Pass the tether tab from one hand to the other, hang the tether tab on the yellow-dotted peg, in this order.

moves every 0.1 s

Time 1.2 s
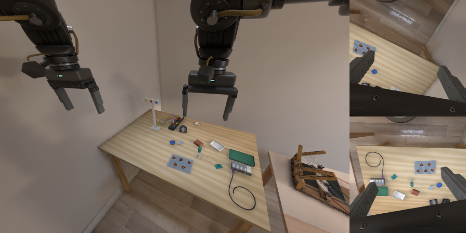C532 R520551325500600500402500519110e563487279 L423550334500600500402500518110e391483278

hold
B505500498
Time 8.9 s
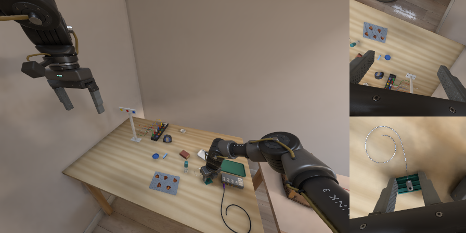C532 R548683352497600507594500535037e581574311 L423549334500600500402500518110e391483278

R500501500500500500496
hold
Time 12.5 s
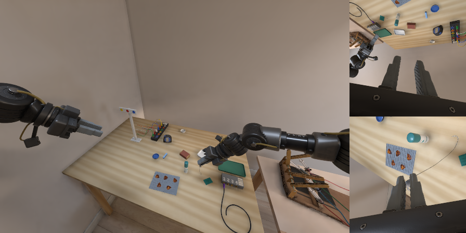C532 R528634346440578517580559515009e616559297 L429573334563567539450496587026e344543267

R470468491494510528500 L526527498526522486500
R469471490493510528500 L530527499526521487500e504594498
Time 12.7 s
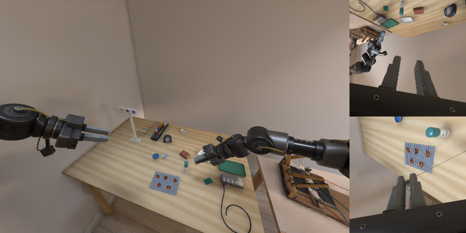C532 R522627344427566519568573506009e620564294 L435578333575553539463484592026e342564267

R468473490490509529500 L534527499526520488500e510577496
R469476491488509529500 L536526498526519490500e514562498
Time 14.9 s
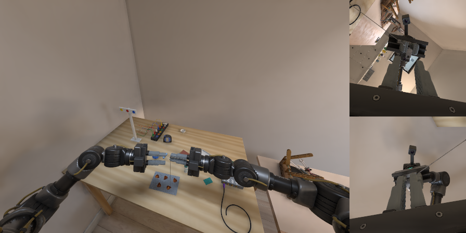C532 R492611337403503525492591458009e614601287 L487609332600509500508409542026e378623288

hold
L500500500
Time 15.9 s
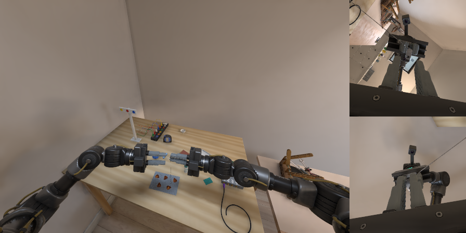C532 R492611337403503525492591458009e614601287 L487609333600509500508409542026e378623288

hold
hold
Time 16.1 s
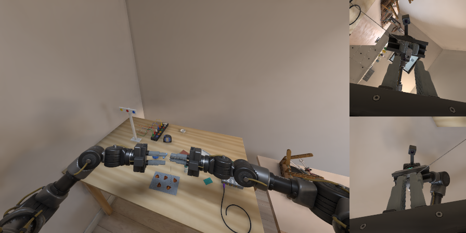C532 R492611337403503525492591458009e614601287 L487609333600509500508409542026e378623288

hold
hold
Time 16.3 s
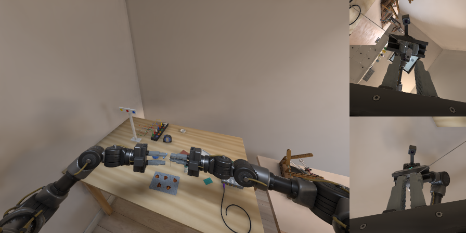C532 R492611337403503525492591458009e614601287 L487609333600509500508409542026e378623288

hold
hold
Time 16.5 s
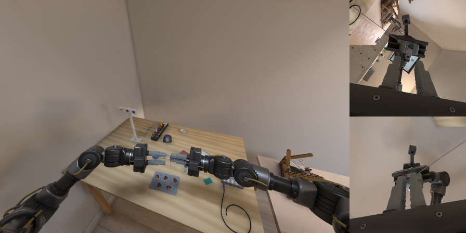C532 R492611337403503525492591458009e614601287 L487609333600509500508409542026e378623288

hold
hold
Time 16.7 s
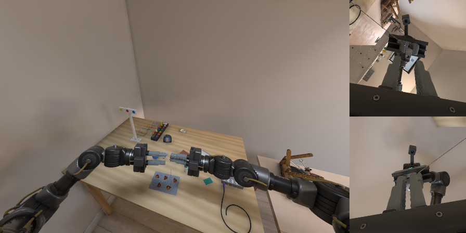C532 R492611337403503525492591458009e614601287 L487609333600509500508409542026e378623288

hold
hold
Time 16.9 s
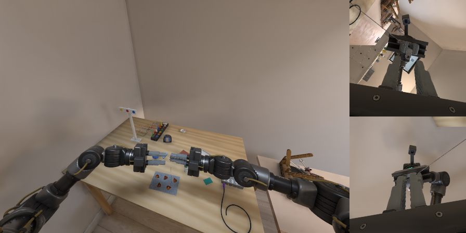C532 R492611337403503525492591458009e614601287 L487609333600509500508409542026e378623288

hold
hold
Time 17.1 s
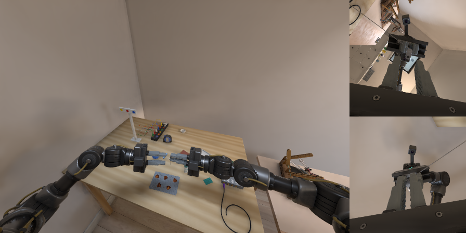C532 R492611337403503525492591458009e614601287 L487609333600509500508409542026e378623288

hold
hold
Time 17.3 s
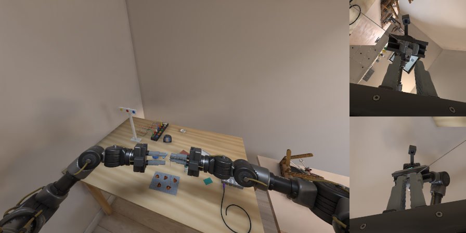C532 R492611337403503525492591458009e614601287 L487609333600509500508409542026e378623288

hold
hold
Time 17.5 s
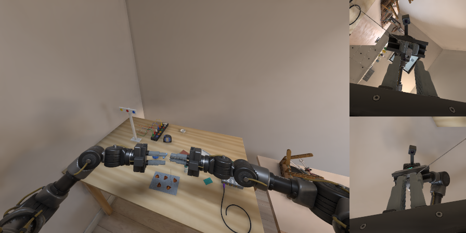C532 R492611337403503525492591458009e614601287 L487609333600509500508409542026e378623288

hold
hold
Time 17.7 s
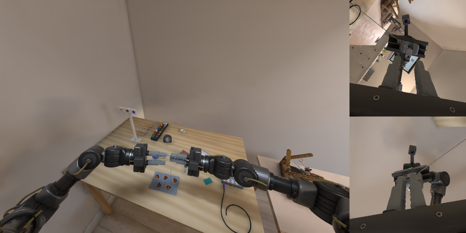C532 R492611337403503525492591458009e614601287 L487609333600509500508409542026e378623288

hold
L501500500500499500500
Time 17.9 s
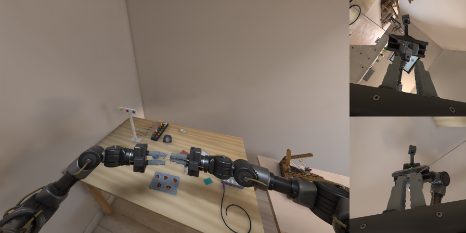C532 R492611337403503525492591458009e614601287 L487609333600509500508409542026e378623288

L503500499500498501496
L506500498500497502500
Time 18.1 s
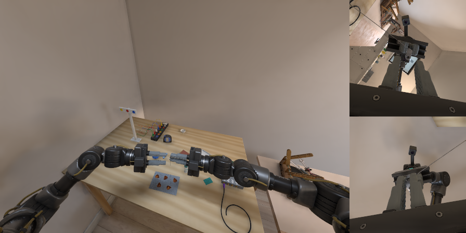C532 R492611337403503525492591458009e614601287 L488609332600510502508410542026e379624288

L508500498500496502500
L509500499501495502496
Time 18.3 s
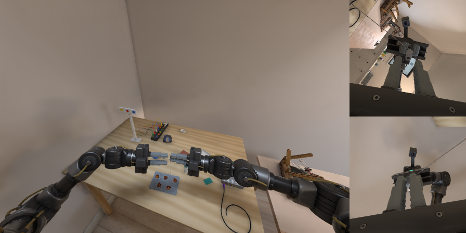C532 R492611337403503525492591458009e614601287 L490609332599511505508410542019e379624288

L509500499501494503500
L508500499500495503500
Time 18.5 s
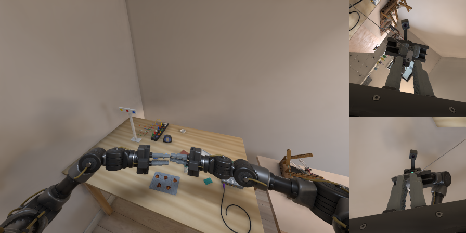C532 R492611337403503525492591458009e614601287 L491609332599513509508409542019e380625288

L507500500500496502500
L504501500500497501500
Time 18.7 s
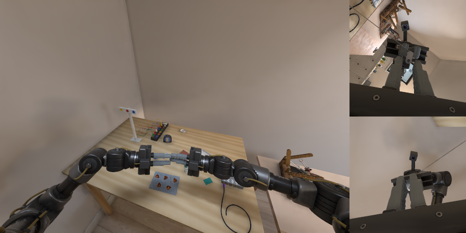C532 R492611337403503525492591458009e614601287 L493609332598514512508410542019e381626288

L502500500
L501500500500499500497
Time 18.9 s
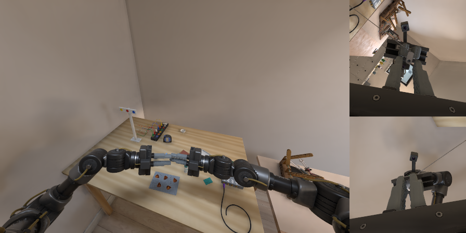C532 R492611337403503525492591458009e614601287 L493609332598515513508410542019e381626288

L500500500500500500497
L500500500
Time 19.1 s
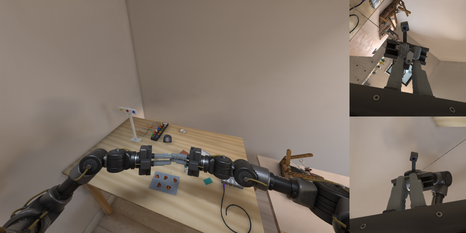C532 R492611337403503525492591458009e614601287 L493609332598515513508410542016e382626288

L500500500500500500496
hold
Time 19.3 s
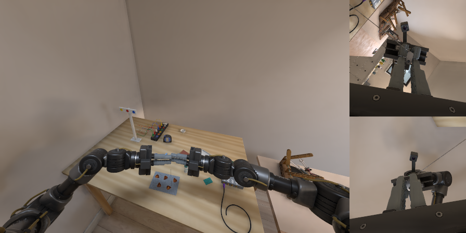C532 R492611337403503525492591458009e614601287 L493609332598514513508410542012e382626288

L500500500500500500497
hold
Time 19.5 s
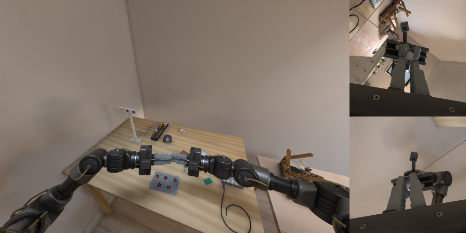C532 R492611337403503525492591458009e614601287 L493609332598514513508410542010e382626288

L500500500500500500497
hold
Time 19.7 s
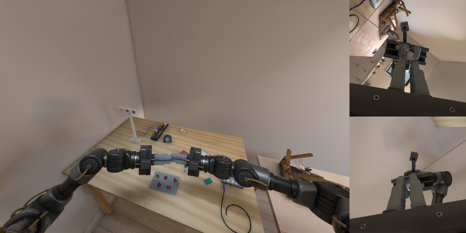C532 R492611337403503525492591458009e614601287 L493609332598514513508410542009e382626288

hold
hold
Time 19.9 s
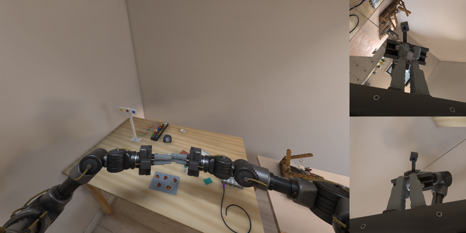C532 R492611337403503525492591458009e614601287 L493609332598514513508410542009e382626288

hold
hold
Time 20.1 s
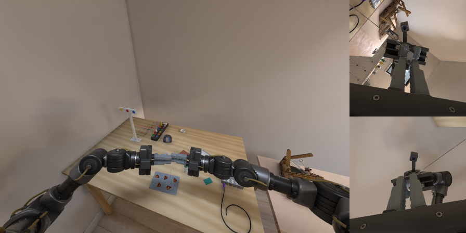C532 R492611337403503525492591458009e614601287 L493609332598514513508410542009e382626288

R500500500500500500516
hold
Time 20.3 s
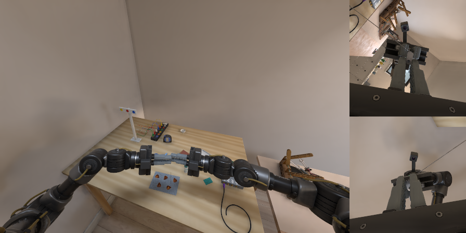C532 R492611337403503525492591458013e614601287 L493609332598514513508410542009e382626288

hold
hold
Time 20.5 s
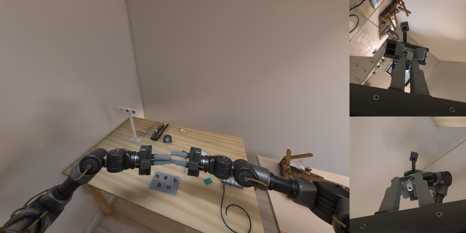C532 R492611337403503525492591458025e614601287 L493609332598514513508410542009e382626288

R501499499
R503499499
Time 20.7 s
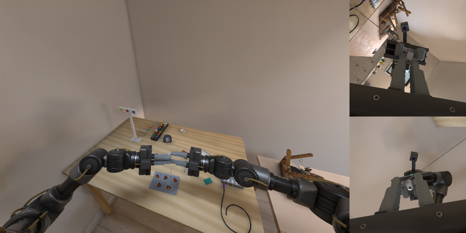C532 R493611337403503525492591458025e614601287 L493609332598514513508410542009e382626288

R509500497500500500510
R517501495
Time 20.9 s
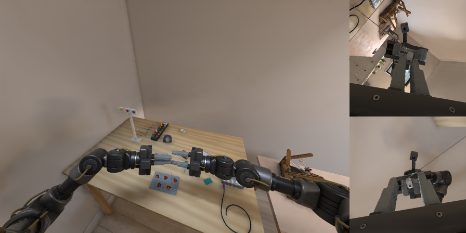C532 R495611336403503525492591458035e615601286 L493609332598514513508410542009e382626288

R527503491500500500505 L499499501
R535505488 L497499502500499501500
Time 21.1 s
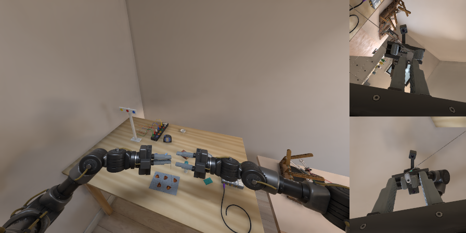C532 R500612334403503525492591458040e619600283 L493609332598514513508410542009e382626288

R538506486 L493499506500498502500
R537507486 L489499509500497502500
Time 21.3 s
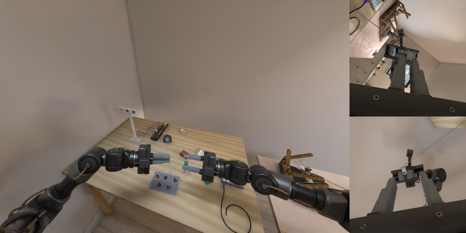C532 R508613332403503525492591458040e625600278 L491609334598516514509410542009e380625288

R532506488 L483498514500495503500
R526506491 L477498519499493504500
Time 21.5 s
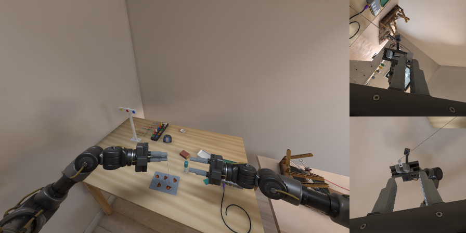C532 R515615329403503525492591459040e630599273 L487609337597518518509410543009e378623288

R517504493e512494489 L472497524499491504500
R509502496 L468496528498490504500
